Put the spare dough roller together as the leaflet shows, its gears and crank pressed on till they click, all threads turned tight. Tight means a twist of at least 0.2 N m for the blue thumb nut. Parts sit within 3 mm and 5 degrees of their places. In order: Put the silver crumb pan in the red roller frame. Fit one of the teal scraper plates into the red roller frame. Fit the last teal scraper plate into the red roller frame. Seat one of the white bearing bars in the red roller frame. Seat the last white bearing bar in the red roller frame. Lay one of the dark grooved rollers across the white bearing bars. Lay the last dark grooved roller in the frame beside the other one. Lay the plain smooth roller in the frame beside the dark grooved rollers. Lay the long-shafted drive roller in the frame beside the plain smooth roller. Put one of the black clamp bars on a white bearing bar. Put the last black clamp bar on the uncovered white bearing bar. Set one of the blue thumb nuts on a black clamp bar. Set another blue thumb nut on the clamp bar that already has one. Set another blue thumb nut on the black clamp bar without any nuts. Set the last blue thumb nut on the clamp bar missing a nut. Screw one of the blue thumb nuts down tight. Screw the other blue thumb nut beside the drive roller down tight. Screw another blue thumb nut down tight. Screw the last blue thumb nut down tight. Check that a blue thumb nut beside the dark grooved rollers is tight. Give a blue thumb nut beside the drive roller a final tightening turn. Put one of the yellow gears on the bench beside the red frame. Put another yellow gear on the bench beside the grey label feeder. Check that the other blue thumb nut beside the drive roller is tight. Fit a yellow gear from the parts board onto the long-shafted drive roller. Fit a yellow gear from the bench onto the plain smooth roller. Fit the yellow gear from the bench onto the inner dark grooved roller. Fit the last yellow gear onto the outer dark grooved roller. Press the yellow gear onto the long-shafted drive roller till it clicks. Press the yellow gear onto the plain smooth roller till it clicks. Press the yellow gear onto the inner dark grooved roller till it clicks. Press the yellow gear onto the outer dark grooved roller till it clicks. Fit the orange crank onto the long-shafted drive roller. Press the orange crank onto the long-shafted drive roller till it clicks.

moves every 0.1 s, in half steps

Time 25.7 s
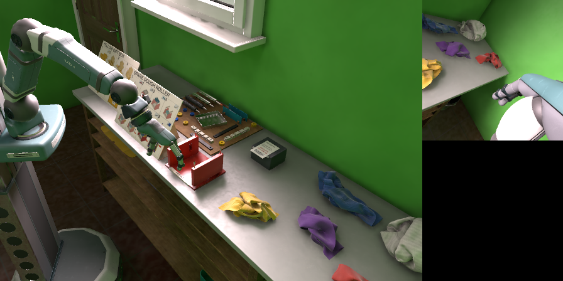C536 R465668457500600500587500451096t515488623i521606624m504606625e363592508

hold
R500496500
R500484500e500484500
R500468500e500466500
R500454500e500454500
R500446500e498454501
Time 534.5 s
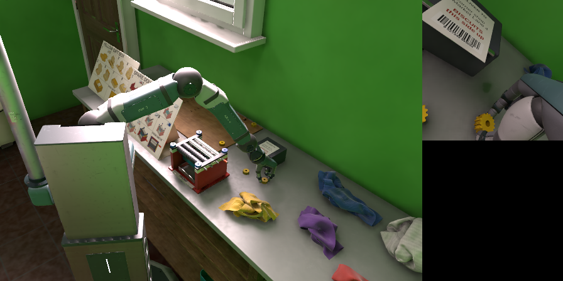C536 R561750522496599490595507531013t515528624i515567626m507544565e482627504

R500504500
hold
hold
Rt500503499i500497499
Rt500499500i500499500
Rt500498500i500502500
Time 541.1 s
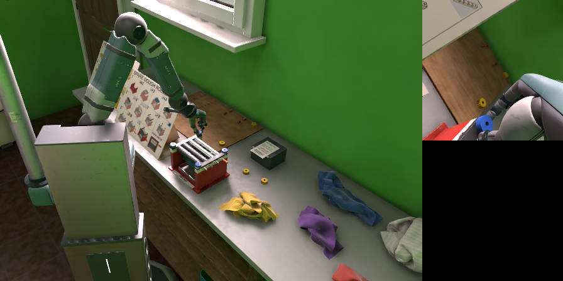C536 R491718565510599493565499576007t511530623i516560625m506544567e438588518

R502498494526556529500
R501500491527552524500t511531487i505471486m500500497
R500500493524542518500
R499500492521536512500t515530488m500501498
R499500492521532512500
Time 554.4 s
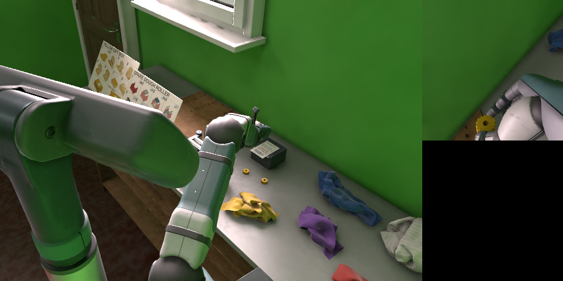C536 R548691542475518595586549513013t515528624i516565625m507545565e508621421

B482500500
R499500503 B490500500
hold
hold
hold
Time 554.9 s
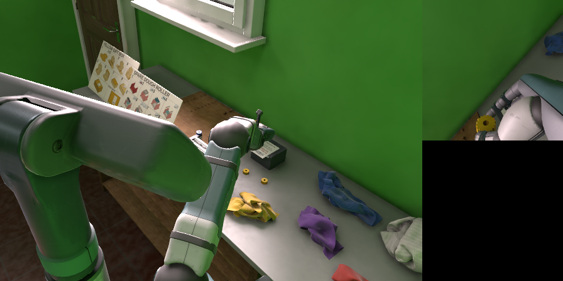C536 R550691540475518595586549513013t515528624i516566625m507545565e510621416

hold
hold
R475502481508504512500
R447504461516508523500
R421506439523510538500
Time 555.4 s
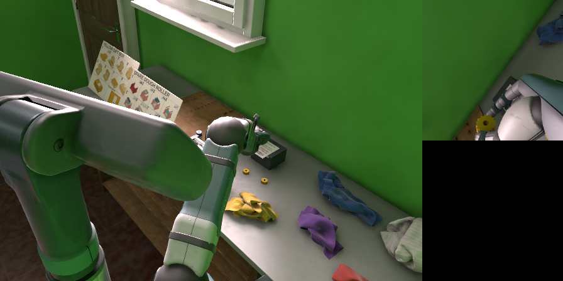C536 R545691536476511596582555514013t515528624i516566625m507545565e508617415

R407512425527512547500
R400532420531512554500
R407556423532510556500
R423586435528508553500
R440610451524508548500
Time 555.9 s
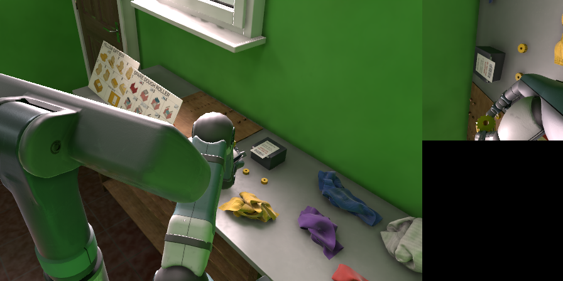C536 R524700517488478597553581525013t515528624i516566625m507545565e501614415

R461622470519506539500
R479624484514504529500
R490604494510504520500
R495578498506502513500
R498542501
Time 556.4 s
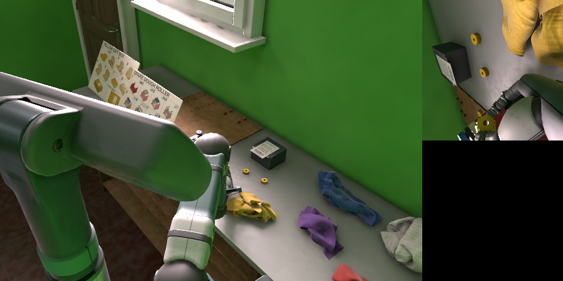C536 R519727512499464593533588534013t515528624i516566625m507545565e500637427

hold
hold
hold
hold
R510492506
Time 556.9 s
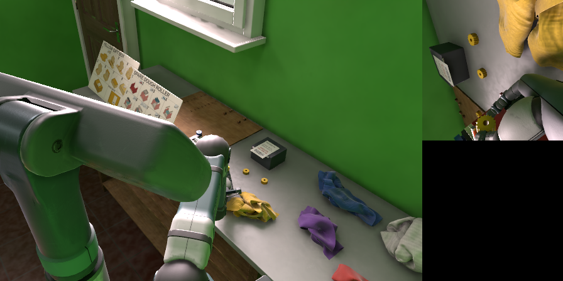C536 R519729513499464593533588534013t515528624i516566625m507545565e500639427

R518486514499502498500
R520484514499502498500
R517486512
R511492508500502500500
hold
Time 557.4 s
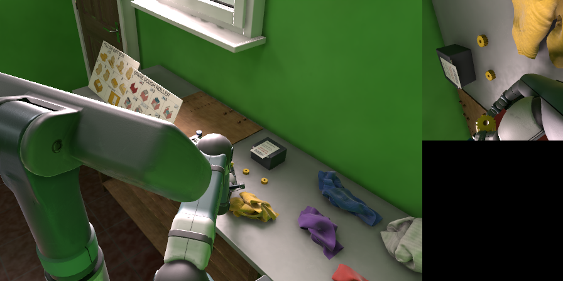C536 R523726516501465594534588533013t515528624i516566625m507545565e502637427

R499500503
R496500504
R491500509500498500500
R490500512
hold
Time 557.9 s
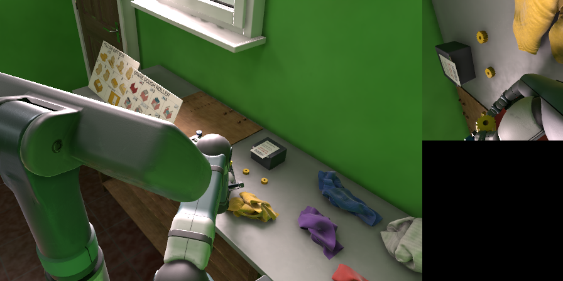C536 R521726517500465594534588533012t515528624i516566625m507545565e501638427

hold
hold
R495500507500498500500t500506499i500493499
R487500515
R485500519500496500500
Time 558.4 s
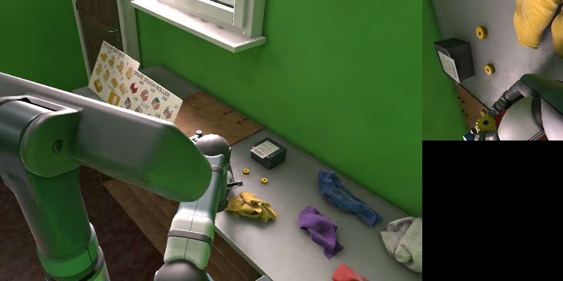C536 R519726519499465594533588534013t515528624i515566626m507545565e500639427

R484498517
R486498516
R486498516500498500500
R490498512500498500500
hold
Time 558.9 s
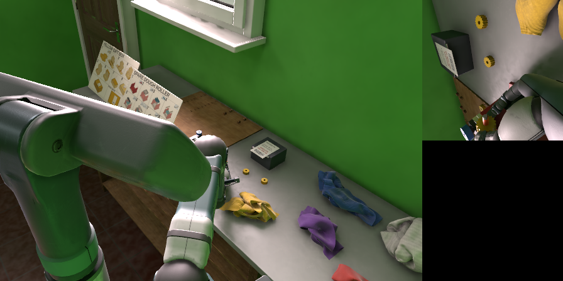C536 R517726523497465594532588534013t515528624i515566626m507545565e499640428

R498500501
hold
Rt500505499i501494499
Rt500502500i500498500
Rt500499500i500501500
Rt500497500i500503500
Rt500495500i500505500
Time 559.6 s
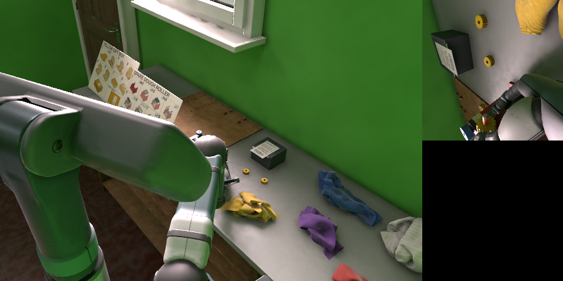C536 R516726523497465594532588534015t515526624i515568626m507545565e498640428

Rt500491500i500509499m500499503
Rt500494500i500506499m500500506
Rm500500506
Rm499500506
Ri500499500
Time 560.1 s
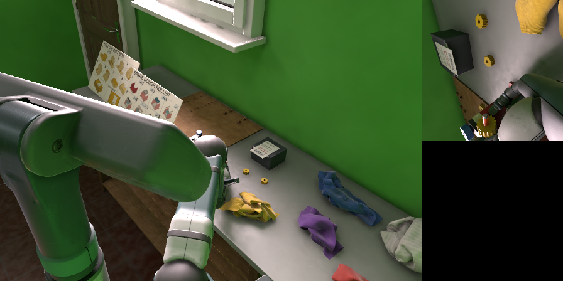C536 R516726523497465594532588534026t515519624i515575625m507544571e498640428

hold
Rm500500501
R500500496
R505504482
R511506468498502496500
R518502460493500486500
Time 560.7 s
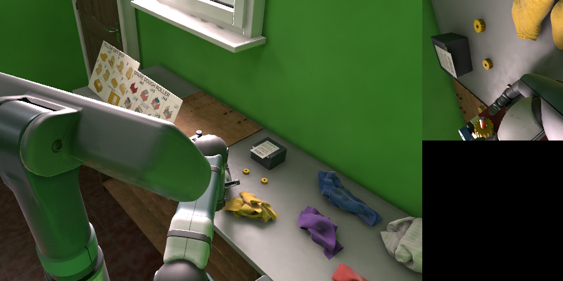C536 R517727521497465594533588534025t515519624i515574625m506544574e499639427

R527498460485498470500
R552494479474494448500
R574492501466490432500
R589490514458486425500
R592488515456482424500
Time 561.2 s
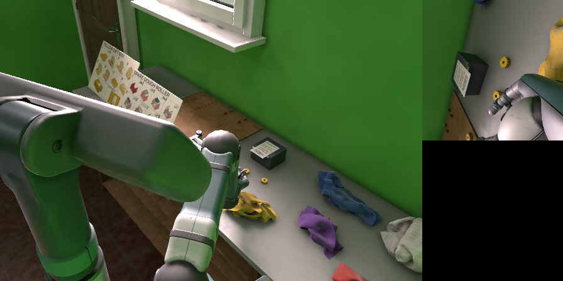C536 R531727516481494598570569518025t515519624i515574625m506544574e507632423

R592488510453478427500
R592494510452474430500
R588504510450470431500
R580518509449464434500
R566542508450462440500
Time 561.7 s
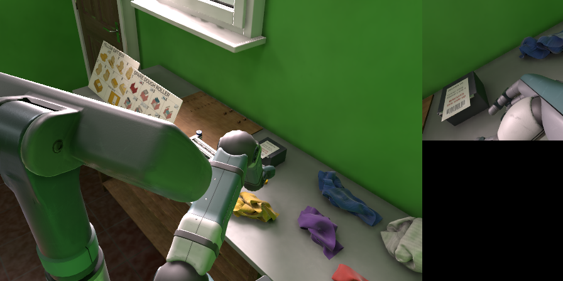C536 R551728519472544585595527517025t515519624i515574625m506544574e517630419

R554562505454460447500
R533568504464466460500
R514558502478476473500
R504534500489488487500
hold
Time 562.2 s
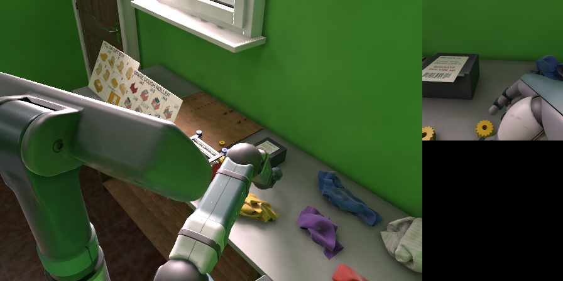C536 R560744519474578558592501539025t515519624i515574625m506544574e521641421

hold
R499500498
R500502500
R504512509502500499500
R508524516
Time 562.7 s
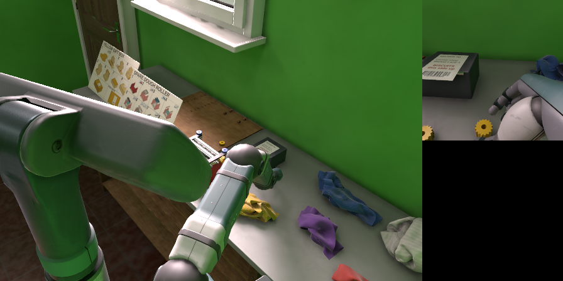C536 R560745519475578557592501540025t515519624i515574625m506544574e521642421

R507532514502500499500
R504532509
R504520503
hold
hold
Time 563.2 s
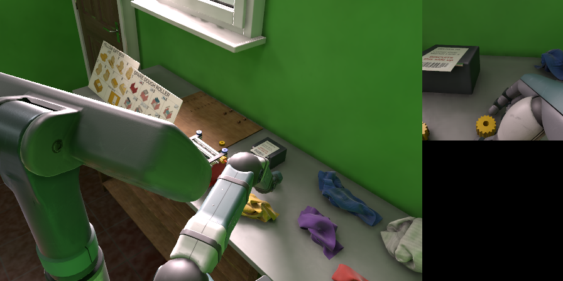C536 R562751522475578558592500540025t515519624i515574625m506544574e522649422

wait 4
Rt499501500
hold
hold
Rt499505500i500495500
Rt500505500
Rt500505500i500495500
Rt500505500i500495500
Rt499504500i500495500
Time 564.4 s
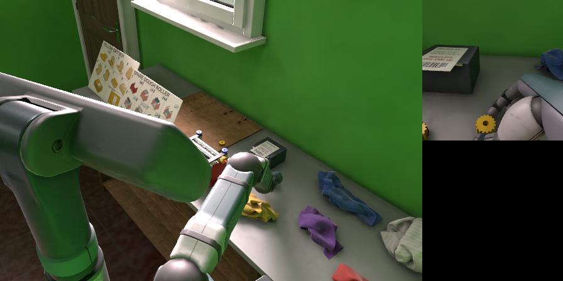C536 R562751522475578558592500540017t516525625i515569625m506544574e522649422

Rt499505500i500495500
Rt499505500i500495500
Rt499503499i500498499
Rt500506498i501494498m500500498
Rt500504498i501496498m500500497
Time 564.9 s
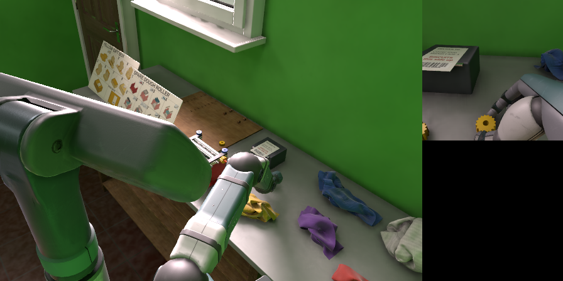C536 R562751522475578558592500540013t516527625i515566625m506544573e522649422

R502488499m500500497
R502464499m500500497
R500432500504504503500i500496500m500500497
R499406498509510509500
R498390496512514514500
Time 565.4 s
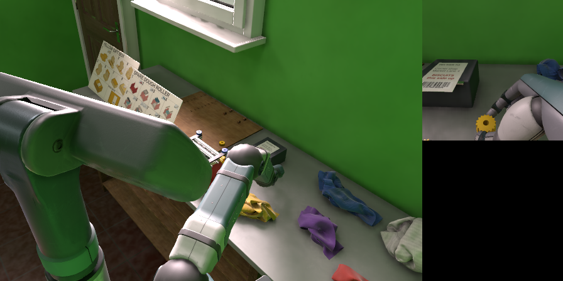C536 R562739521475575561593501537013t516527624i515566625m506544569e521639420

R496382497513516518500
R487382497517518521500
R471386496523522529500
R447398493528526540500
R421418490536528549500
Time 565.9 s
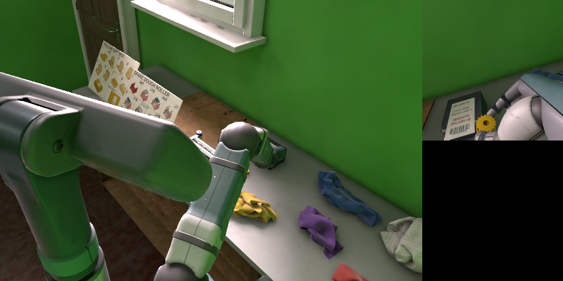C536 R556709521472556578596518521013t516527624i515566626m506544568e515618413

R400448487539528557500t500505500i500495499
R384476486543526564500t500506499m500500499
R375500481543524568500i501494498m500500498
R373516478540520572500t500507498i501493498
R381538476538518573500m500501498
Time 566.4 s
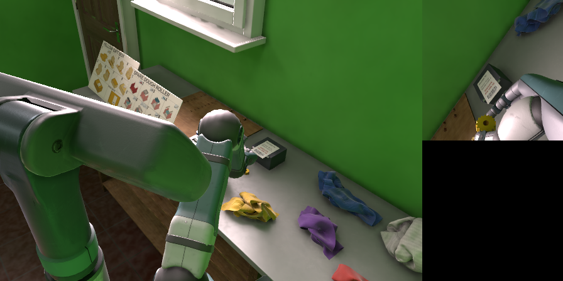C536 R528701516474508596576563516012t516527624i515565625m506544567e503610412

R393564477534516574500t500507499
R414590480528512566500m500501498
R442606486522510554500t500506499i501494499m500500499
R467602492515508539500t500505499i500496499m500499501
R483582497510506524500m500499502
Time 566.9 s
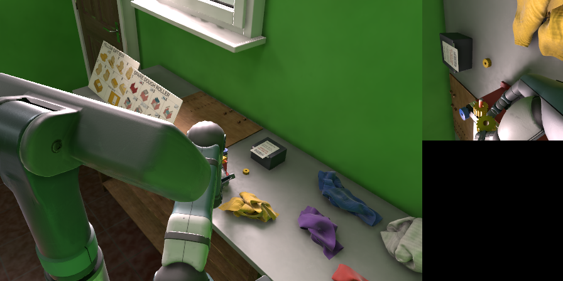C536 R510722512490475596538588527013t516527624i515565625m506544565e496628424

R493552499504502512500
R497524499i501495499m500500502
R500504500501500502500
hold
hold
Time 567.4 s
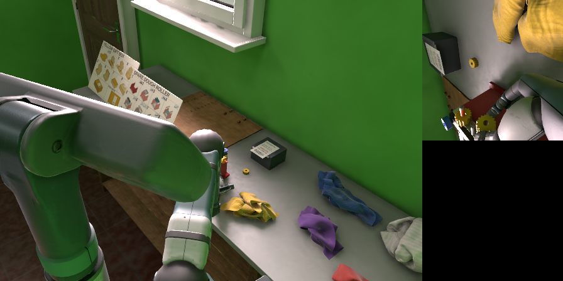C536 R510728512493472596533590529013t516528624i515566625m506544567e496634426

R508494507499502503500
R515488513498504505500
R519486515499504507500
R517488512501504506500
R511494508
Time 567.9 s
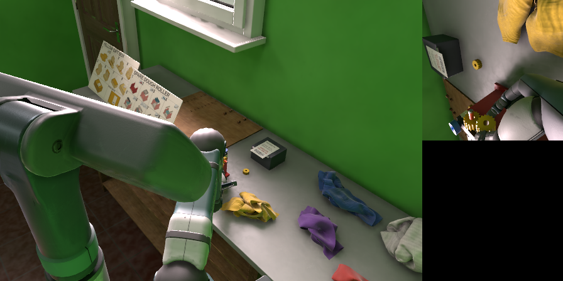C536 R512726514496472596530591528013t516528624i515566625m506544568e497633426

R504498504
R499500503
R496500504
R493500508
R492500511500498500500
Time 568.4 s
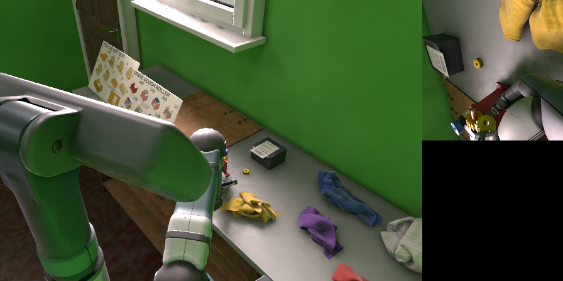C536 R513726516497472596530591528013t516528624i515566625m506544568e497633426

R493500508
hold
hold
hold
R496500504499500503500
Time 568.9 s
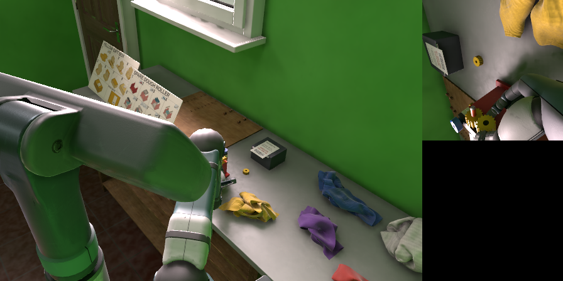C536 R512726517496472596529591528013t516528624i515566625m506544568e496633426

R492500511
hold
hold
R498500501500500500500
hold
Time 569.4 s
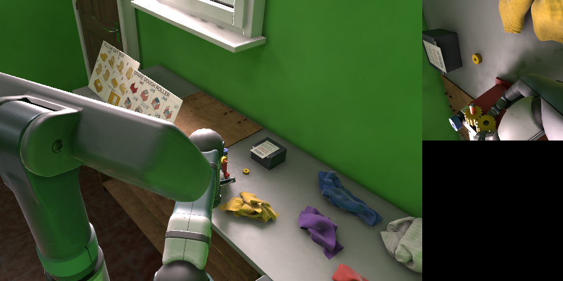C536 R511726518496472596528592528013t515528624i515566625m506544568e496634426

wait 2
Rt500502500i500498500
Rt500501500i500499500
Rt500498500i500502500
Rt500496500i500504500
Rt500492500i500508500m500500502
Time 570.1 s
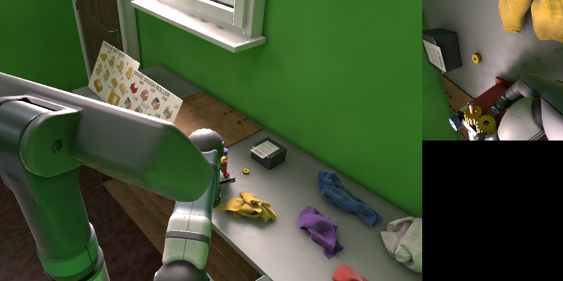C536 R510726518496472596528592528016t515526625i515568626m506544568e496634426

Rm500499503
Ri500504500m500500505
Rm500500504
Rm500500503
hold
R501500497m500500501
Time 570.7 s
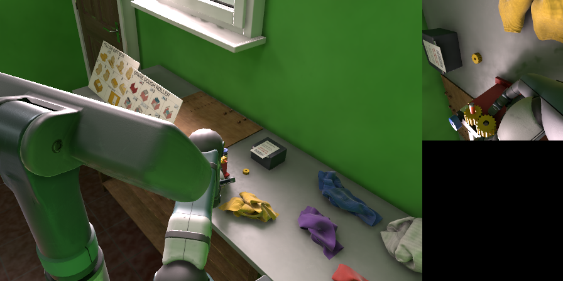C536 R510726518496472596528592528025t515519625i515574626m506543573e496634426

hold
R504500489
R506504477500502500500
R516506456500504500500
R528504439499506498500
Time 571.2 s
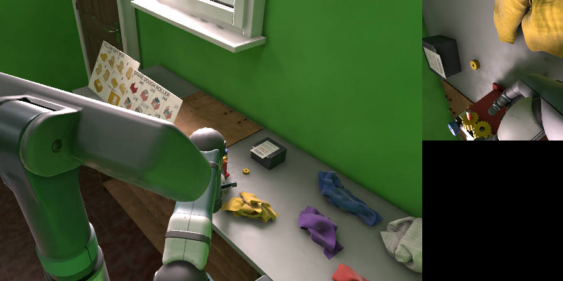C536 R513727512498472596529592527025t515519625i515575626m506543574e497633426

R538490450494502483500
R542468486483494457500
R545460524474484437500
R551468549466478427500
R555482558463474425500
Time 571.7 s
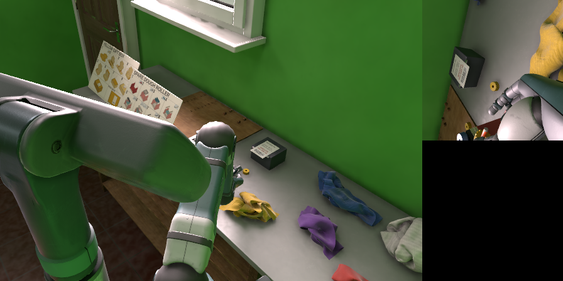C536 R524721514479497598565574516025t515519625i515575626m506543574e503625421

R557488561461470426500
R556492559462466427500
R555496558460462428500
R554510556459460431500
R548526552460456433500
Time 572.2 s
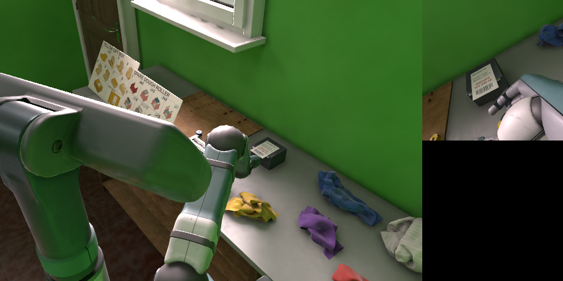C536 R537723529464548580593528525025t515519625i515575626m506543574e509627421

R541552542462454436500
R530576534463454443500t500501500
R520584522471460454500
R510574511480472468500
R504550503489484483500
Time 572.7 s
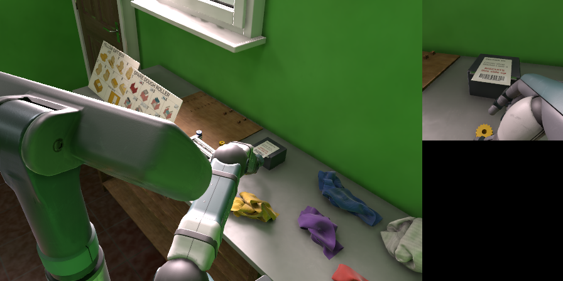C536 R542741534468579552586502551025t515519625i515575626m506543574e512645425

R500524500496494493500
hold
hold
R500500500500500500500
R502506504
R505520511
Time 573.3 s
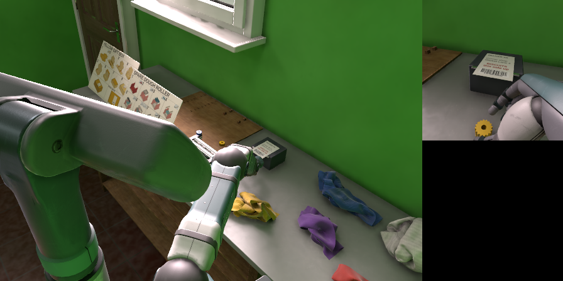C536 R542744534469581550585500553025t515520625i515575626m506543574e513649426

R509530513
R508534512
R504526507
R501514502
hold
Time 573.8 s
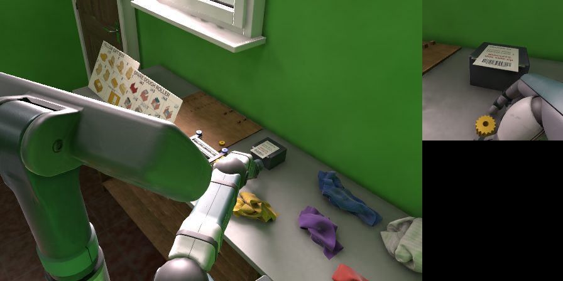C536 R544751537469581550585500553025t516520625i515575626m506543574e513657427

hold
Rt499506500i500494500
hold
Ri500494500
Rt499506500i500493500
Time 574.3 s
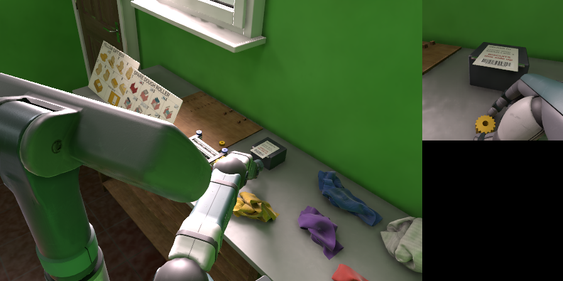C536 R544751537469581550585500553017t516525625i515569626m506543574e513657427

Ri500494500
Rt499506500i500493500
Rt499504499i500496499
Rt500508497i501492497m500500498
R500490500m500500497
